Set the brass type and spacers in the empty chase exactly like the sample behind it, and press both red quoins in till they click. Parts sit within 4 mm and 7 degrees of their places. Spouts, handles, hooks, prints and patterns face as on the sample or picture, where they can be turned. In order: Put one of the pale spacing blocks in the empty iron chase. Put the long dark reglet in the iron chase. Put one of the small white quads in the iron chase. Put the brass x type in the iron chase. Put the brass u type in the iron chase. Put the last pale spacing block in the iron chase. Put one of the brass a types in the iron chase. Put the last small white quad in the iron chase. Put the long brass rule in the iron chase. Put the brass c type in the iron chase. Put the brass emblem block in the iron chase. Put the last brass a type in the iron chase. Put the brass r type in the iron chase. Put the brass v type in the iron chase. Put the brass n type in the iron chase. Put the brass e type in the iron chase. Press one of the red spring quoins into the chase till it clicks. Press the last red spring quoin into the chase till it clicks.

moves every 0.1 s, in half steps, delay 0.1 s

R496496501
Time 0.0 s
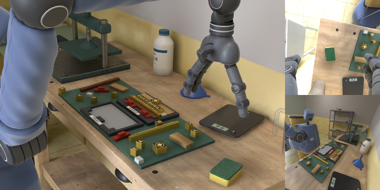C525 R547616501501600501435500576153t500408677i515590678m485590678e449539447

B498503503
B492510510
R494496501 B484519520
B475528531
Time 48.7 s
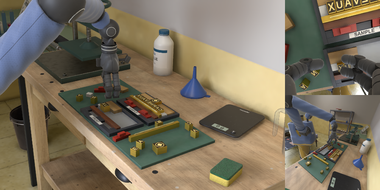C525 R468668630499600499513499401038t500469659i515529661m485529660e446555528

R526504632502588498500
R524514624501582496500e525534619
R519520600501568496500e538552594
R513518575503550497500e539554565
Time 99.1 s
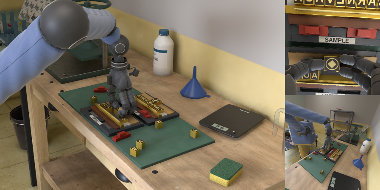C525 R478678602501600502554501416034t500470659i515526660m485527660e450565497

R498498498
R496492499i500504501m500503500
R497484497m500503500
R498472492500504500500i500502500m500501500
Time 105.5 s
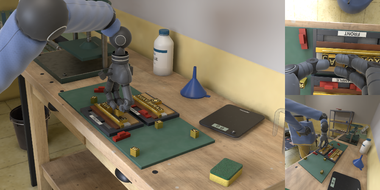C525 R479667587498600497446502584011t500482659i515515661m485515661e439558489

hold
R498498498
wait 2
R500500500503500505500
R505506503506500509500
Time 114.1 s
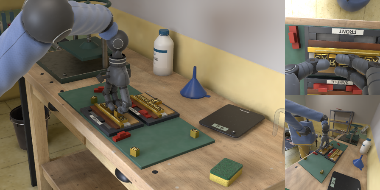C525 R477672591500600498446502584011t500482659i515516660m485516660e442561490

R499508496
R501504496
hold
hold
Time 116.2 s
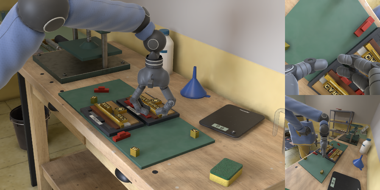C525 R514667576499600499400499508021t500477659i515520660m485520661e438554499

R607510457502420498500e529512545
R601516458502424498500e550540521
R586518464502434498500e554548510
R566516473502450498500e539534518
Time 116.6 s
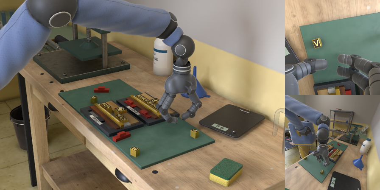C525 R536670568499600500411499454021t500477659i515520660m485520661e445558505

R540508485500468498500e524518523
R519500494500482498500e514510517
R505500497500492498500
R501502496
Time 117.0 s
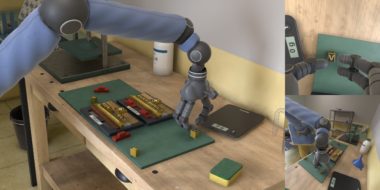C525 R544672565499600500423500436021t500477659i515520660m485520661e447559508

R498502498
hold
hold
hold
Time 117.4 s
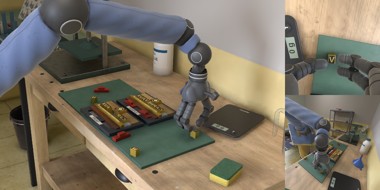C525 R544673565500600500423500436021t500477659i515520660m485520661e448560508

R498504498
R498512498
R498518500
R498516500t500507500i500495500m500495500
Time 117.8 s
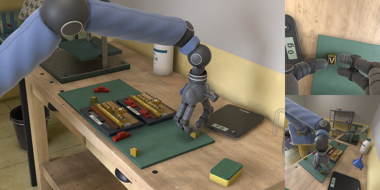C525 R544676565500600500423500436021t500477659i515520660m485520661e449561508

R498512498m500494500
R498506498i500495500
Rt500499499m500494499
Rt500500499i500498499m500498499
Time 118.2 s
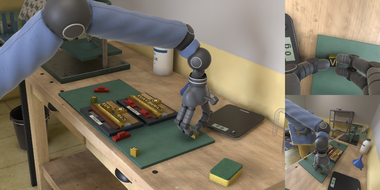C525 R544677565500600500423500436012t500482659i515516661m485516661e449562507

R498498498t500502498i500497498m500497498
R498496498m500498498
R498494498i500498499
R498492498
R498492500t500503499m500497499
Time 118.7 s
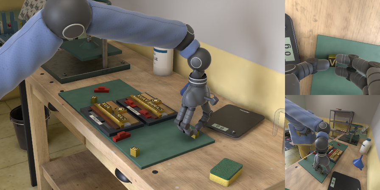C525 R544677565500600500423500436011t500482658i515516660m485515660e449562507

hold
R496494499t500505498i500497499m500496498
hold
R498494498t500506497i500496498m500495497
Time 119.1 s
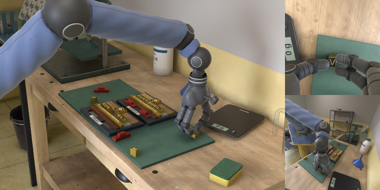C525 R544677565500600500423500436011t500482659i515516660m485515660e449561507

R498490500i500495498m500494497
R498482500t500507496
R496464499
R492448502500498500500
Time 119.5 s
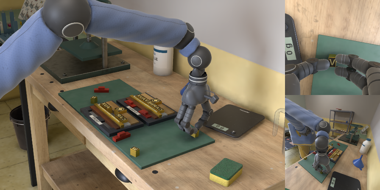C525 R544675565500600500423500436011t500482659i515516660m485515660e448560508

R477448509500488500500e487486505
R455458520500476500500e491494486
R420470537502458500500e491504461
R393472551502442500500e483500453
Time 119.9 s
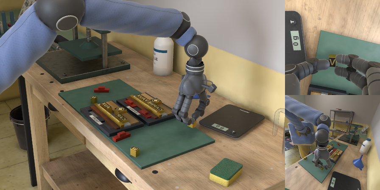C525 R538666568500600500431500428005t500486657i515513659m485513659e444557504

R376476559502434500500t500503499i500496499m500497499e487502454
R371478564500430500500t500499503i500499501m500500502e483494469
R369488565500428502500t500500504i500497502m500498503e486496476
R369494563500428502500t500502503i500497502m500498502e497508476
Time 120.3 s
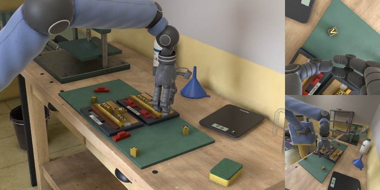C525 R513662580502600501472501404000t500489657i515510659m485510659e438555496

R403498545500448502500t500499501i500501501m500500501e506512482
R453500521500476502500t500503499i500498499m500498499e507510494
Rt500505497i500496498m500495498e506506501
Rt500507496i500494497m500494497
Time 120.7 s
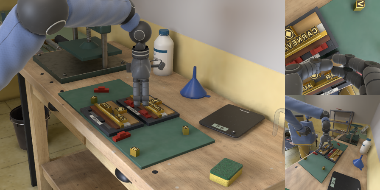C525 R498662588502600501502501400000t500490658i515508660m485508660e438556493

hold
Rt500502500i500499500m500499500
R500496498500504500500t500500501i500501500m500501500
R507496494500512500500t500494501i500506501m500506501
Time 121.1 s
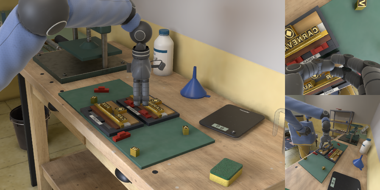C525 R498662588501600501501501400000t500493658i515506659m485506659e438556493

R524496488500528500500t500488501i500512501m500512501
R550496476500554500500t500486501i500513501m500513501
R569500468500574500500m500510500
R580504463500586500500
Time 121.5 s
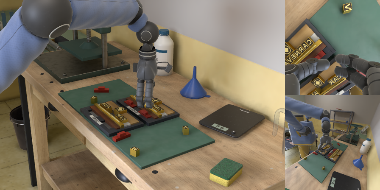C525 R507662584501600501467501406017t500479659i515519660m485518660e442559493

R581510461500592500500i500502500m500502500e525516521
R583518460498592500500e526516525
R580524463498590498500e534526523
R576532464498584498500e531524526
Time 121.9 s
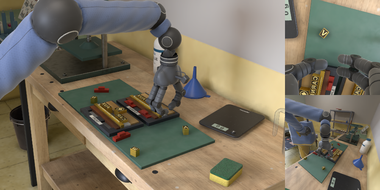C525 R525666576500600501416500445021t500477659i515520660m485520660e447563497

R565532469500572498500e528522522
R548522477500556498500e527528512
R531514483500538498500
R516508490500522498500
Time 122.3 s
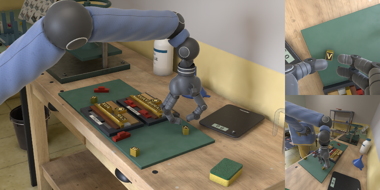C525 R536671571499600500402499483021t500477659i515520660m485520660e451566499

R505502495
R500500498500502498500
hold
hold
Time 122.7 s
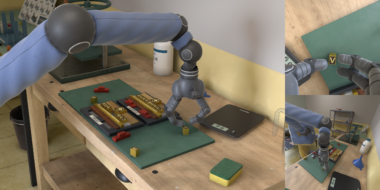C525 R537673570500600500401500489021t500477659i515520660m485520660e452569499

hold
R496506501
R495514503500502500500
R495518503
R496518501t500505500i500496500m500496500
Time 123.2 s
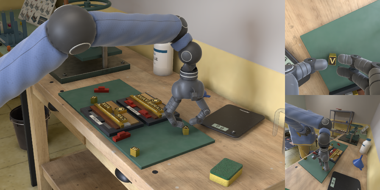C525 R537675571500600500401500490021t500477659i515520660m485520660e454570499

R496512499t500506500i500495500m500495500
R496506499i500495500m500495500
Rt500499500i500495500m500495500
Rt500501499i500498499m500499499
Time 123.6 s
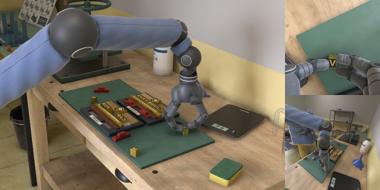C525 R537678571500600500400500490013t500482659i515517660m485516660e454571498

R498498498t500503498m500499498
R500496498t500504498i500498499m500499499
R498492500
R498490500t500503499m500497499
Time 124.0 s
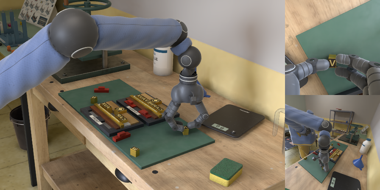C525 R537678571500600500400500490012t500482658i515516660m485516660e454571498

hold
R498494498
Rt500504499i500497499m500497499
Rt500504498i500496498m500496498
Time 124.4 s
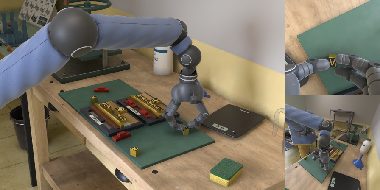C525 R537677571500600500400500490011t500482658i515516660m485516660e454571499

Rt500505498
R498490498t500506497i500495498m500495498
R498482498
R496464501t500507496i500494497m500494497
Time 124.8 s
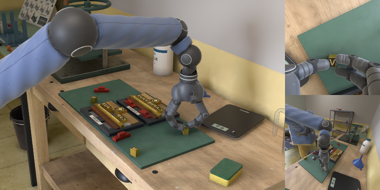C525 R537676571500600500400500490011t500482659i515515660m485516660e453570499

R492450502500498500500
R481450506500486500500
R464460514500472500500t500508496i500493497m500493497
R436470527500450500500
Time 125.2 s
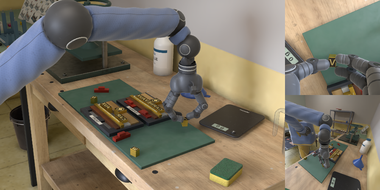C525 R534667572500600500402500480011t500482659i515515660m485515660e449565500

R416472538502430500500t500509495i500492496m500492496
R403474543502418500500t500510494i500492496m500492496
R401478543502416500500
R399484544502416500500t500511493i500491495m500491495e484492477
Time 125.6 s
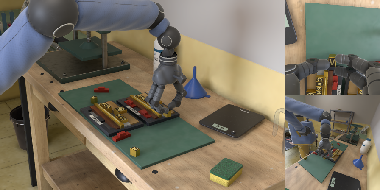C525 R515663581501600501426501432011t500482659i515515660m485515660e440556498

R399488544502416500500e496504472
R401496543502416502500t500512493i500490495m500490495
R401500543502416502500e499504486
R400502545502416500500e511518483
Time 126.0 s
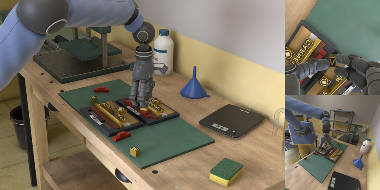C525 R495662590501600502478502402011t500482659i515515660m485515660e438555494

R401508543502416500500
R407512540502420500500e504506499
R412514538502428500500e523524495
R429512531502442500500e531530493
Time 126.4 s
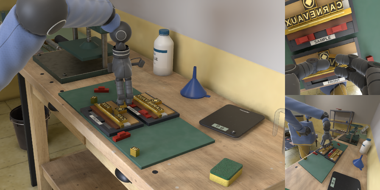C525 R476665598502600503534502406011t500482659i515515660m485515660e439557492

R450510522502458502500
R470504511500476502500
R483500506500488502500
R492498502
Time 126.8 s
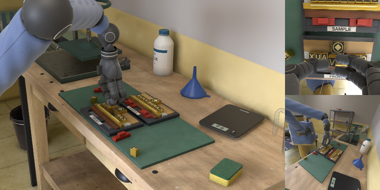C525 R469667601501600504553502415011t500482659i515515660m485515660e441558493

R496500501
R498500498502500500500
hold
hold
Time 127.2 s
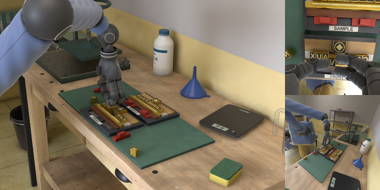C525 R469667602501600505554503416011t500482659i515515660m485515660e441559492

hold
R495502497
R493508495
R493510497
R498510498
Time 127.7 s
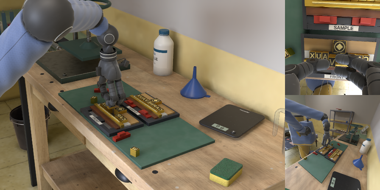C525 R468669601501600505554503416011t500482659i515515660m485515660e442560492

R500512500
R500516500t500513492
R498514500
R496512501
